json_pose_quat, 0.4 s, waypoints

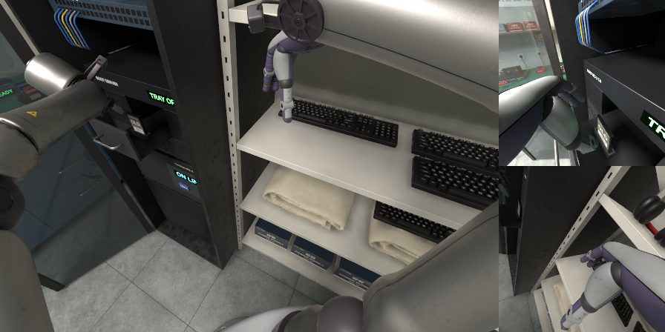R 395 -243 299, 0 0 -100, 97 -23 0, 106, tips 16 -12 136, 28 115 137, 5 116 138, -18 116 134. L 767 140 175, 39 -35 -85, -81 -56 -14, 77, tips 16 -5 137, 27 -98 138, 6 -98 138, -16 -99 134. Camera 44 -31 516, 64 -27 -72, -38 -92 0
{"right": {"position": [0.395, -0.243, 0.299], "rotation": [0.000, 0.783, 0.622, 0.000], "gripper": 0.106, "thumb": [0.016, -0.012, 0.136], "index": [0.028, 0.115, 0.137], "middle": [0.005, 0.116, 0.138], "ring": [-0.018, 0.116, 0.134]}, "left": {"position": [0.767, 0.140, 0.175], "rotation": [0.060, 0.844, -0.463, 0.265], "gripper": 0.077, "thumb": [0.016, -0.005, 0.137], "index": [0.027, -0.098, 0.138], "middle": [0.006, -0.098, 0.138], "ring": [-0.016, -0.099, 0.134]}}

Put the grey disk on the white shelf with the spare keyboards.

{"left": {"position": [0.779, 0.112, 0.157], "rotation": [0.056, 0.880, -0.383, 0.273], "gripper": 0.100, "thumb": [0.016, 0.009, 0.136], "index": [0.028, -0.109, 0.138], "middle": [0.005, -0.112, 0.137], "ring": [-0.017, -0.111, 0.134]}}
